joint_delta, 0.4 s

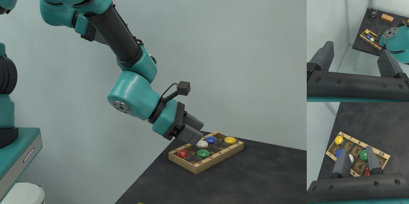R joints -28 46 110 53 -43 146, 647 -7 77, 86 1 -52, -9 -98 -17, 34. L joints -26 -6 142 51 -32 117, 427 191 283, 92 -13 -36, -17 -98 -9, 94. Camera 601 -788 455, -7 93 -36, 100 7 -1

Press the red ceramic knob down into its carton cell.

R515493606235433607500 L500500500501500499500
